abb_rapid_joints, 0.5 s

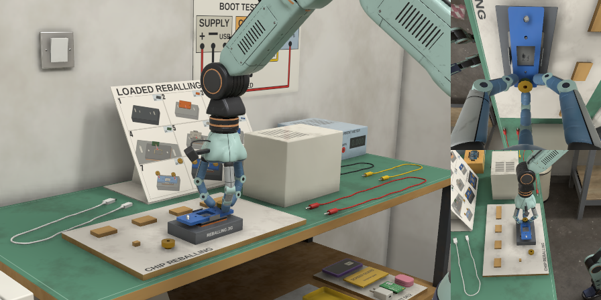R joints 12 37 91 2 45 34, 525 -114 66, 0 0 -100, 68 -73 0, 30, tips 0 -23 147, 20 12 147, -19 11 146. Torso joints 287. Camera -38 959 445, 45 -87 -22, -88 -47 2
MoveAbsJ [11.9,37.3,90.9,2.0,44.9,33.6], vmax, fine, tool0;
g_MoveTo 29.9;
Set_thumb [0.0,-23.4,146.9];
Set_index [20.0,11.6,146.8];
Set_middle [-19.4,11.0,146.3];
Set_torso [287.4];

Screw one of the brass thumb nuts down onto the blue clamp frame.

MoveAbsJ [12.0,37.2,91.2,2.1,44.6,13.1], vmax, fine, tool0;
g_MoveTo 28.3;
Set_thumb [0.0,-20.5,146.8];
Set_index [17.5,10.1,146.8];
Set_middle [-17.4,10.1,146.3];
